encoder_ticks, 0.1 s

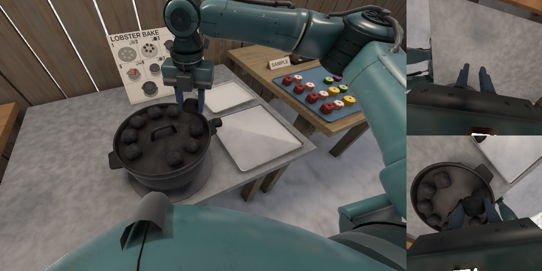R joints 96 26 -86 95 96 -96 93, 461 -76 235, 0 -1 -100, -40 -92 0, 43. L joints 114 75 -111 107 -84 90 -49, 413 388 209, 1 0 -100, 98 18 1, 24. Torso joints 322. Base. Camera 105 -19 527, 64 -16 -75, -25 -97 0
3143,2342,1066,3123,3138,953,3105,43,3350,2901,784,3262,1097,3074,1490,24,322,0,0,2048

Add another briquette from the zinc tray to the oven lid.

3144,2278,1071,3153,3151,958,3205,33,3349,2901,783,3262,1097,3073,1490,24,322,0,0,2048
